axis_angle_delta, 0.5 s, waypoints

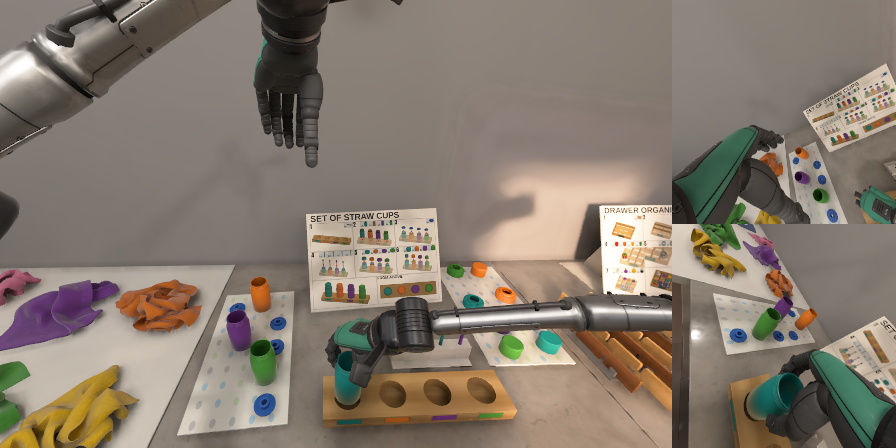R 416 -152 122, 0 1 -100, 87 50 0, 48, tips 16 14 124, 24 77 125, 6 76 125, -10 43 56, -22 42 51. L 488 -94 548, 0 0 -100, -100 0 0, 96, tips 15 12 123, 21 -106 124, 4 -106 125, -13 -107 122, -28 -104 102. Base. Head -17 27. Camera 95 -26 636, 84 -25 -47, -29 -96 0

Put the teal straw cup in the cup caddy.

right position: 0.0 0.1 -1.1; rotation: -0.53 0.84 0.09 0.4; gripper: 3.3; thumb: 0.1 2.3 -0.4; index: -0.1 -1.2 -0.2; middle: 0.0 -1.2 -0.3; ring: 0.0 0.0 0.0; little: 0.0 0.0 0.0
left position: 0.0 0.0 0.0; rotation: -0.54 -0.10 -0.83 0.1
